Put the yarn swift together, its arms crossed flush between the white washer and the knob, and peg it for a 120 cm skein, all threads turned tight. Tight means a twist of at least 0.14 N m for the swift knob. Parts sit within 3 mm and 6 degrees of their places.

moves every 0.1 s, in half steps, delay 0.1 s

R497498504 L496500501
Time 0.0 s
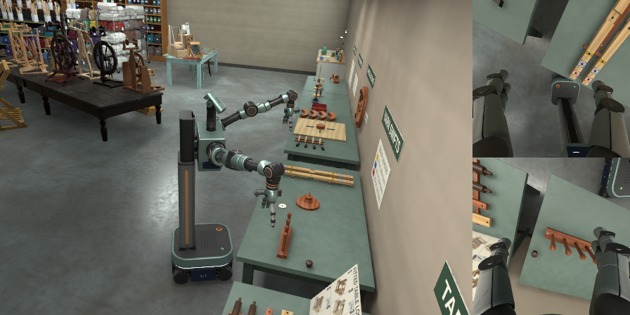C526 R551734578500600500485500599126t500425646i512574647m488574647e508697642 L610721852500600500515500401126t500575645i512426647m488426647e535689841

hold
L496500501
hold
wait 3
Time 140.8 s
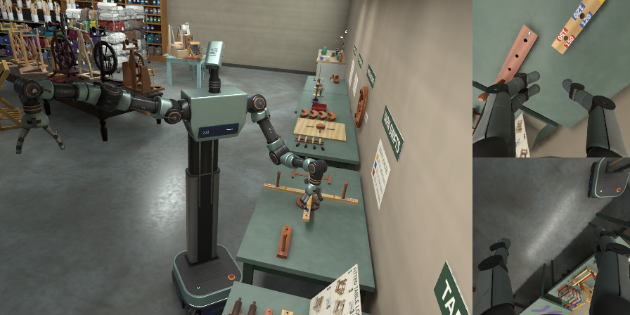C526 R317648550500600500590500543126t500425646i512574647m488574647e366611609 L608748616500600501594500533035t500527646i512474646m488474646e573706687

L422516424498494500500
L424514424500494500500
L425514426500494500500
L426514424498494500500
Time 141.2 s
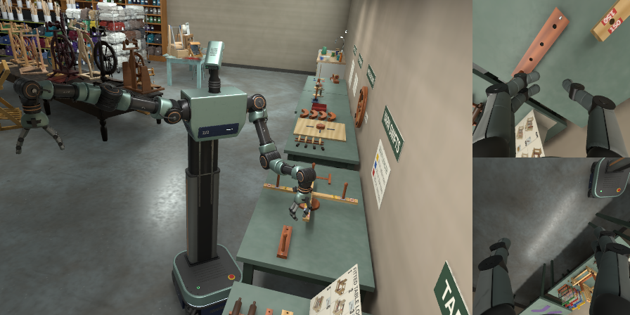C526 R316648550500600500590500543126t500425646i512574647m488574647e366611609 L591752600500600501593499537035t500527646i512474646m488474646e558708672

L429514429498494500500
L439510441500494502500
L453506455
L474504475498498500500
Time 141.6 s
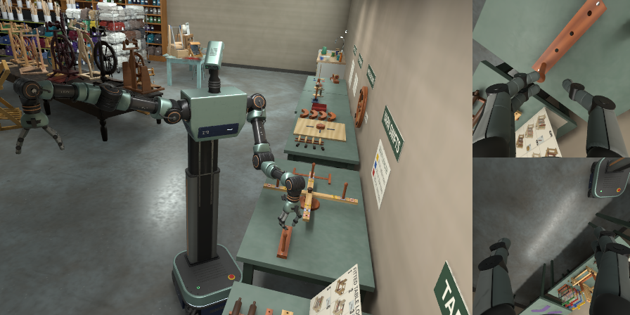C526 R316648549500600500590500543126t500425646i512574647m488574647e366610609 L576755584500600501591500541035t500527646i512474646m488474646e546703658

L486502487498498500500
L494500497
hold
hold
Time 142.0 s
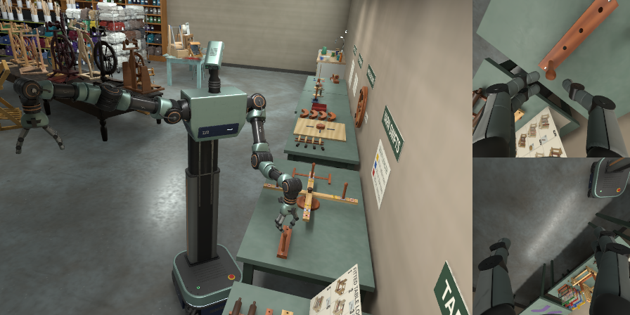C526 R316648550500600500590500543126t500425646i512574647m488574647e366610609 L574755582500600500591500542035t500527646i512474646m488474646e545702656

hold
hold
hold
L503498505
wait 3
L504510503
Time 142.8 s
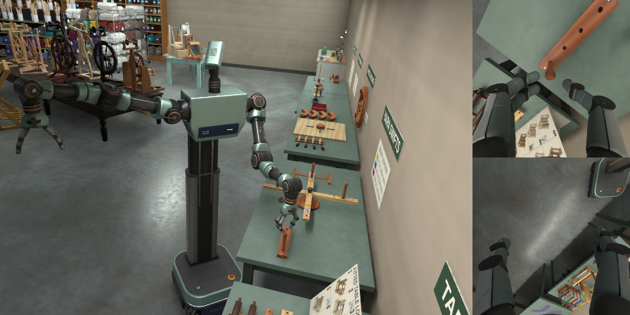C526 R316648550500600500590500543126t500425646i512574647m488574647e366610609 L574755582500600500591500542035t500527646i512474646m488474646e545702657

L506522503
L504528503
L502530502t500495500i500503501m500503501
L502528502i500504501m500504501
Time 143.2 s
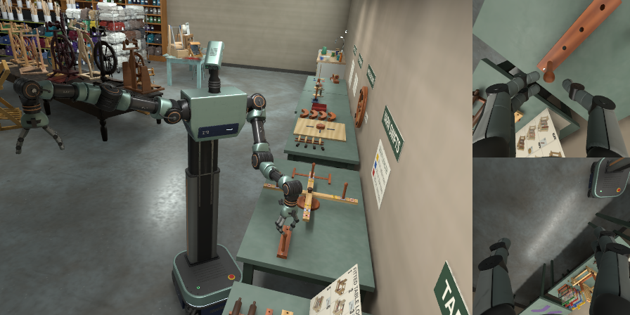C526 R316648550500600500590500543126t500425646i512574647m488574647e366610609 L575759582500600500591500542035t500527646i512474646m488474646e546702657

L502522502t500494500i500504500m500504500
L500512502t500494500i500506500m500506500
L499504504t500495500i500506500m500506500
Lt500495500i500505500m500505500
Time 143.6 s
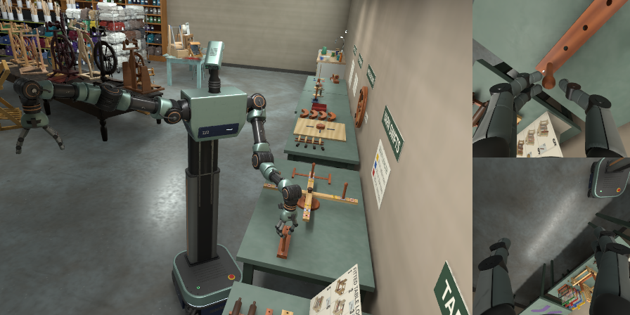C526 R316648550500600500590500543126t500425646i512574647m488574647e366610609 L575764582500600500591500542024t500520646i512479647m488479647e546702657

Lt500495500i500505500m500506500
Lt500495500i500506500m500506500
Lt500499500i500501500m500501500
Lt500488494i500509496m500509496
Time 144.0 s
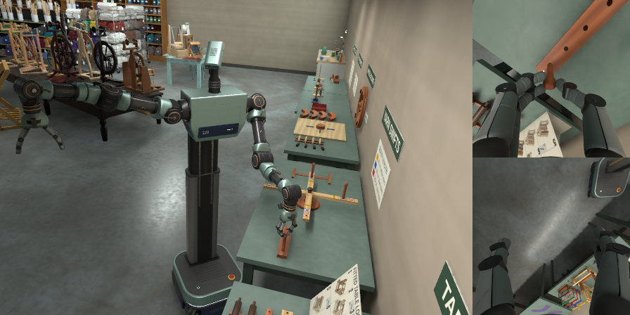C526 R316648550500600500590500543126t500425646i512574647m488574647e366610609 L575764582500600500591500542014t500516646i512484647m488484648e546702657

Lt500476488i500517492m500518492
L502496502t500469482i500523489m500524488
L502486502t500471483
L502470502i500522490m500525488
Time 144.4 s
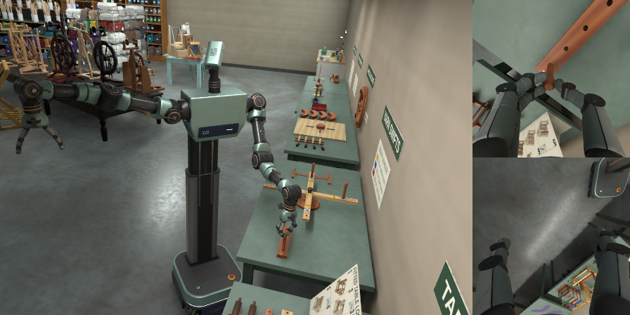C526 R317648550500600500590500543126t500425646i512574647m488574647e366610609 L575764582500600500591500542010t500513645i512486646m488485647e546702657

L505448507
L512432514500498500500
L535432530500496500500
L561442549500492500500
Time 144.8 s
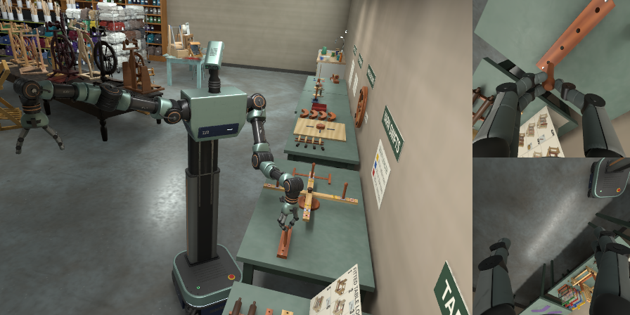C526 R316648550500600500590500543126t500425646i512574647m488574647e366610609 L576753584500600500590500543010t500512645i512486646m488485647e546702657

L576460566500490500500
L583474573500490500500
L578480576500490500500
L574480580500490500500
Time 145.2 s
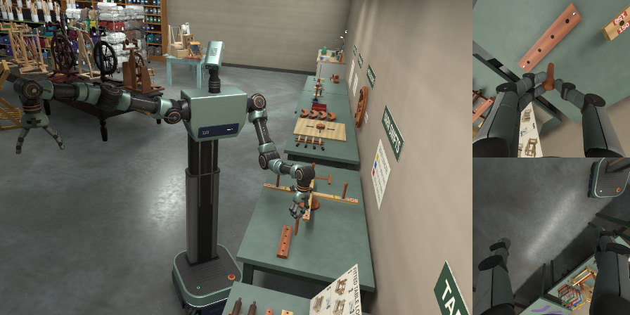C526 R317648550500600500590500543126t500425646i512574647m488574647e366610609 L592745597500600500587500549010t500512645i512486646m488485647e556705665

L569480585502490500500
L566480590502490500500
L561478592500490500500
L557480595500490502500
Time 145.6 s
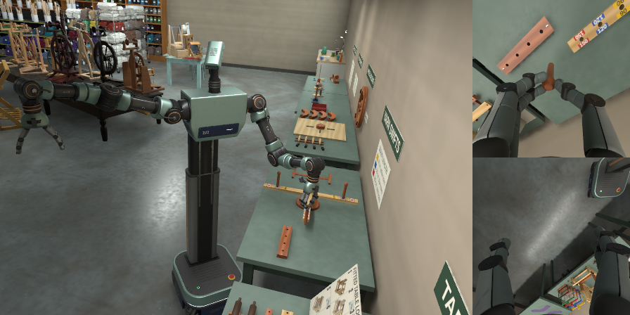C526 R317648550500600500590500543126t500425646i512574647m488574647e366611609 L607741614501600500583499555010t500512645i512486646m488485647e570706680

L552480598500490502500
L548482600500490500500
L539490590500490500500
L533500581500490500500
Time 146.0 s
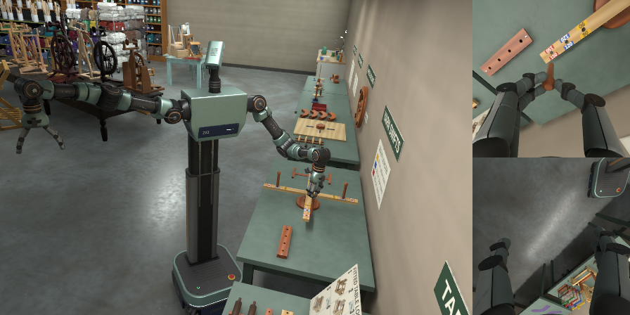C526 R317648550500600500590500543126t500425646i512574647m488574647e366611609 L617737634500600500579500561010t500512645i512486646m488485647e584701702

L521510552
L510518526
L503514509
hold
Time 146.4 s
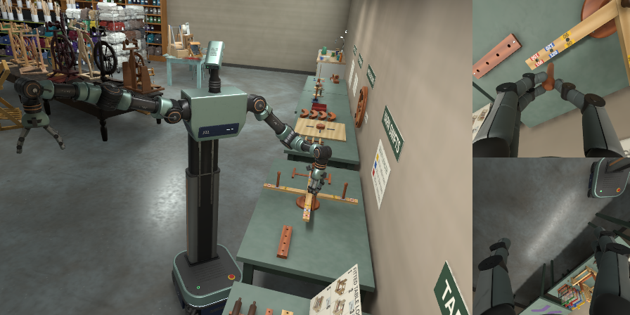C526 R317648550500600500590500543126t500425646i512574647m488574647e366611609 L621740644500600500577500564010t500512645i512486646m488485647e591694716

hold
hold
hold
Lm500526487
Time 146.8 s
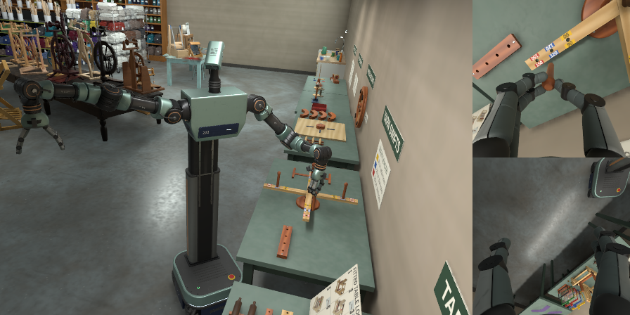C526 R317648550500600500590500543126t500425646i512574647m488574647e366611609 L621740643500600500577500564010t500512645i512486646m488485647e591694716

hold
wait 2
L497500506
L492502513
L484504522
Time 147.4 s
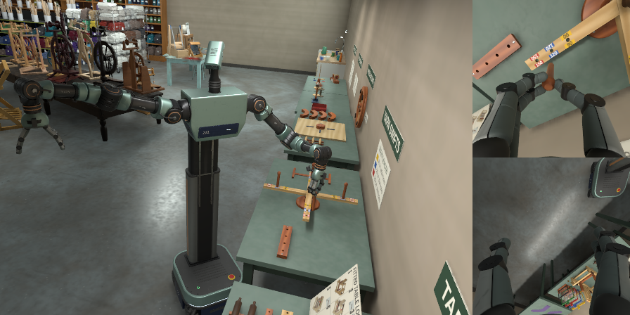C526 R317648550500600500590500543126t500425646i512574647m488574647e366611609 L621740644500600500577500564010t500512645i512486646m488485647e591694716

L477506528
L476510530
L481512525
L491512515
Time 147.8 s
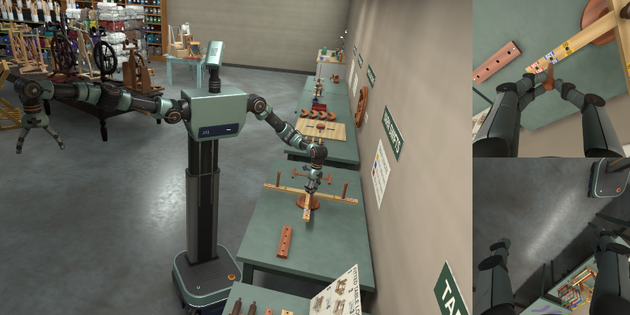C526 R317648550500600500590500543126t500425646i512574647m488574647e366611609 L617742648501600500577500564010t500512645i512486646m488485647e591692724

L497512506
L500510502
L502508502
hold
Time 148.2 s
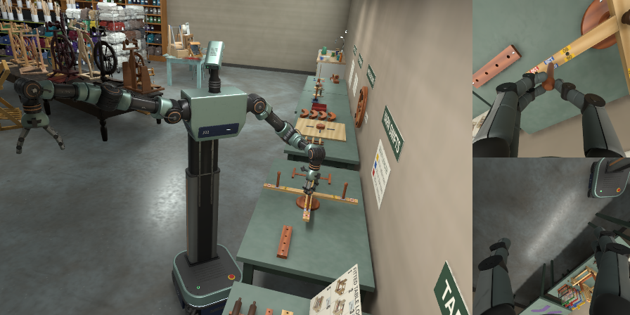C526 R317648550500600500590500543126t500425646i512574647m488574647e366611609 L616745650500600500577500564010t500512645i512486646m488485647e591692726

L499502504
hold
hold
hold
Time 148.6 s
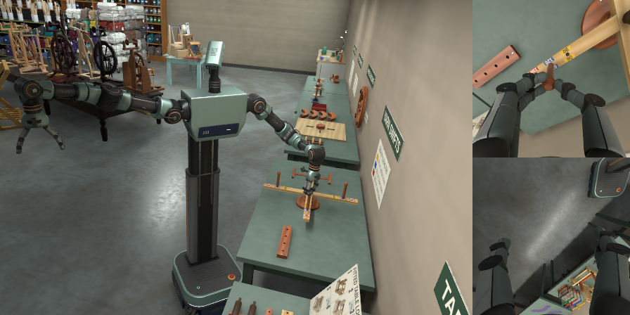C526 R317648550500600500590500543126t500425646i512574647m488574647e366611609 L616745650500600500577500564010t500512645i512486646m488485647e590692726

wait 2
L502504502
L500508502
L500510502
L502510502t500479489i500517493m500521491
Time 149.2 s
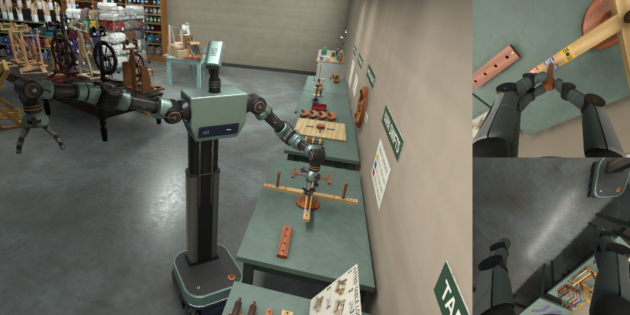C526 R317648550500600500590500543126t500425646i512574647m488574647e366611609 L615746650500600500577500564010t500512645i512486646m488485647e590693725

Lt500492497i500506498m500507497
Lt500501500i500499500m500499500
Lt500502500i500498500m500498500
Lt500503500i500497500m500497500
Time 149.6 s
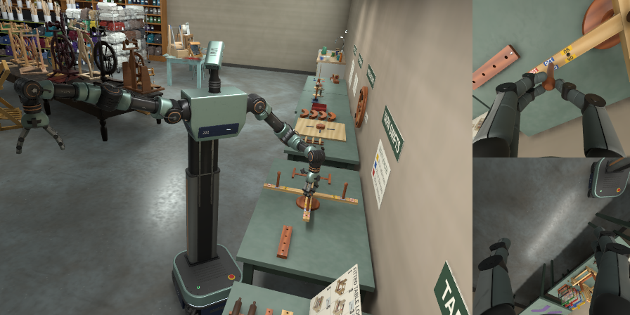C526 R317648550500600500590500543126t500425646i512574647m488574647e366611609 L616748650500600500577500564012t500514645i512485646m488484647e589694725

Lt500503500i500496500m500497500
Lt500511500i500489500m500491500
Li500492500m500493500
Lt500507500
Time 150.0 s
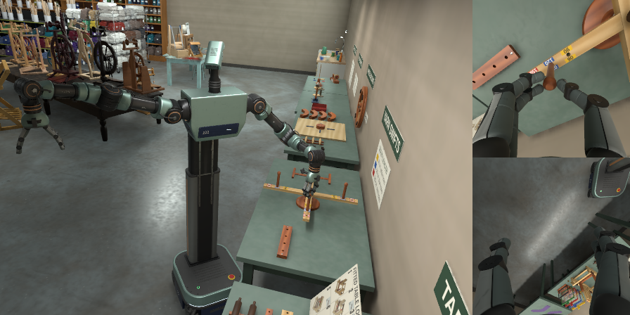C526 R317648550500600500590500543126t500425646i512574647m488574647e366611609 L616748650500600500577500564022t500519645i512480646m488479647e589693725

hold
Lt500501500
hold
hold
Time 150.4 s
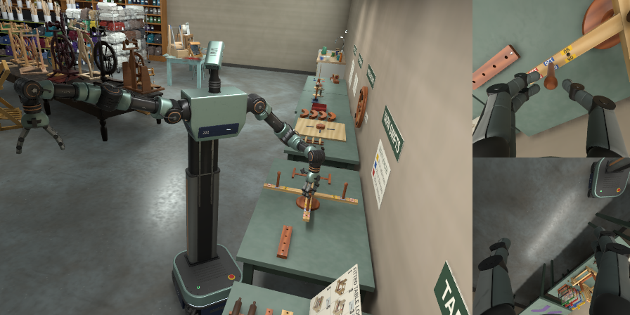C526 R317648550500600500590500543126t500425646i512574647m488574647e366611609 L616748650500600500577500564034t500526645i512475646m488474647e589693725

L499488504
L499474504
L500456502
L497446504t500504500i500496500m500496499
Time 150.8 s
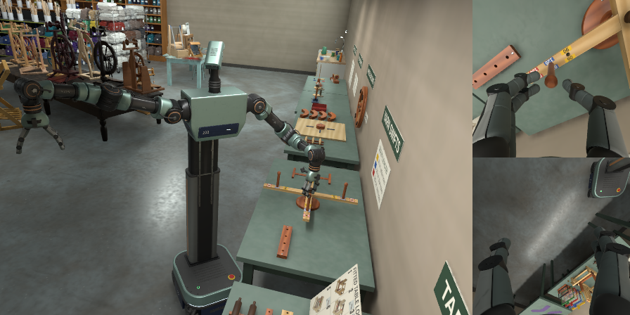C526 R317648550500600500590500543126t500425646i512574647m488574647e366611609 L615744650500600500577500564035t500527645i512475646m488474647e591691726

L486450508
L471460513t500504500i500496500
L459476515t500507500i500493500m500493500
L452488518t500504500i500496500m500496500
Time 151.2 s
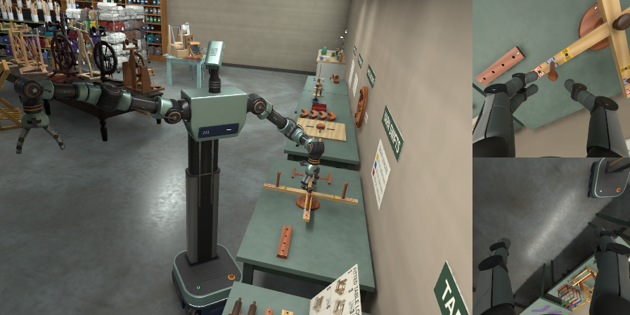C526 R317648550500600500590500543126t500425646i512574647m488574647e366611609 L612736651501600500577500564042t500530645i512471646m488471646e595685729

L444494521t500509500i500490500m500490500
L433496525t500504500i500496500m500496500
L418496528t500508500i500491500m500492500
L414496530t500506500i500494500
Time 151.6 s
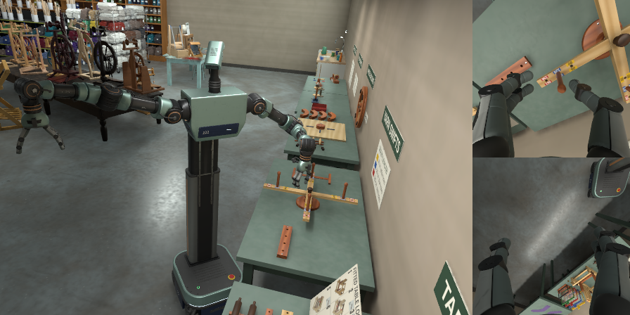C526 R317648550500600500590500543126t500425646i512574647m488574647e366611609 L601734655501600500577500564058t500538645i512463647m488463646e596679735

L431496525
L452496518
L472498511
L487500506
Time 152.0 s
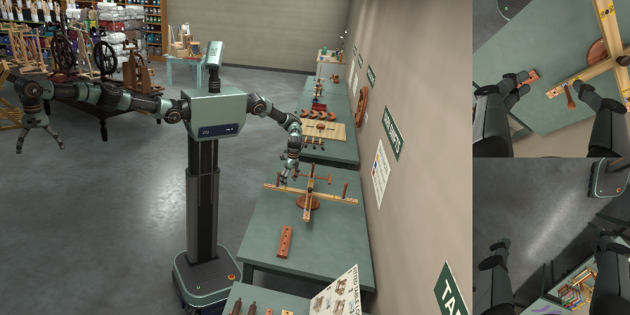C526 R317648550500600500590500543126t500425646i512574647m488574647e366611609 L586733660501600500577500564068t500543645i512458647m488458646e595678739

L495500503
L497498504
hold
hold
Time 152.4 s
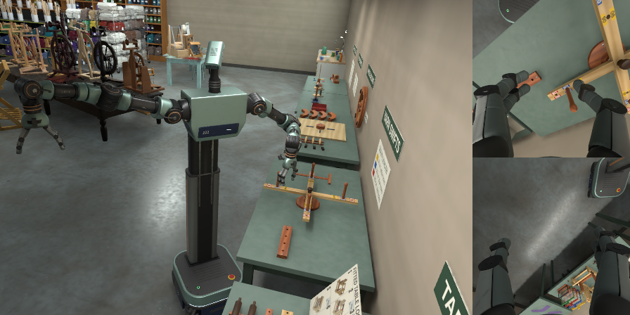C526 R317648550500600500590500543126t500425646i512574647m488574647e366611609 L584733660500600500577500564069t500544645i512458647m488458646e594680739

hold
hold
hold
hold
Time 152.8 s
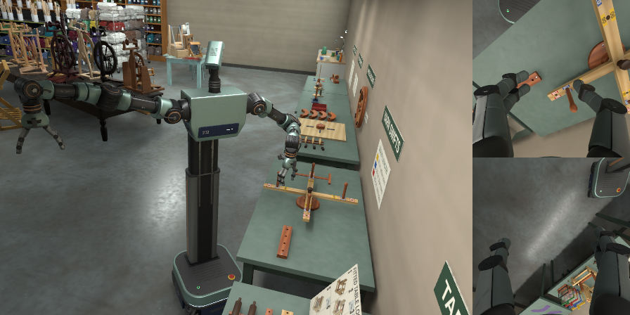C526 R317648550500600500590500543126t500425646i512574647m488574647e366611609 L584733660500600500577500564069t500544645i512458647m488458646e594679739

hold
hold
hold
hold
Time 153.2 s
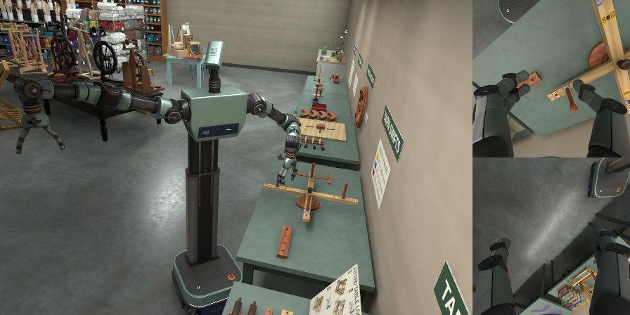C526 R317648550500600500590500543126t500425646i512574647m488574647e366611609 L584733660500600500577500564069t500544645i512458647m488458646e594679739

done
